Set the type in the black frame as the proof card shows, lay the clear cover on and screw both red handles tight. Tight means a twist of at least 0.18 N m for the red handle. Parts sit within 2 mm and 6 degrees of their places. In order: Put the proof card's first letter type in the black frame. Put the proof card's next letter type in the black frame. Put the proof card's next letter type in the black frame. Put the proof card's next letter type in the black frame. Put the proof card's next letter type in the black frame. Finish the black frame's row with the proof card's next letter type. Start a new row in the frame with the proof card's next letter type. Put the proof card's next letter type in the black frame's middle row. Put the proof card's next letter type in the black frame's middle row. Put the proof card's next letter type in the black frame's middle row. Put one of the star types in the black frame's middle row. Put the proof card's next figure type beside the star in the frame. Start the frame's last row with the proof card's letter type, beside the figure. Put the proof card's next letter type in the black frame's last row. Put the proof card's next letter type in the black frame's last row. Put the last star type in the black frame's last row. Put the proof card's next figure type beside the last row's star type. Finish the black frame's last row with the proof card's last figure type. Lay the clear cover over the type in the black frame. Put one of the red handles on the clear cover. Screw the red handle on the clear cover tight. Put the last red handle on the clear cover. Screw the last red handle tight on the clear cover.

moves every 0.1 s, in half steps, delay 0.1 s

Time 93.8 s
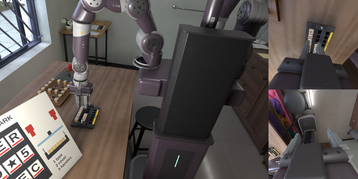C532 R614596506500600501600500491094e614487461 L444648439499600500600501491026e460524443

L429498576501502504500
L424498577501502504500
L424498579503504505500
L426498580503504505500
L426498578503504505500
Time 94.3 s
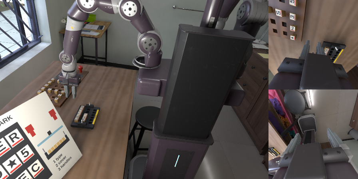C532 R614596506500600501600500491094e614487461 L423647459497600500599503488026e455529458

L424498577503504505500
L424498577503504505500
L424498577503502507500
L426498578503502507500
L427498576503504505500
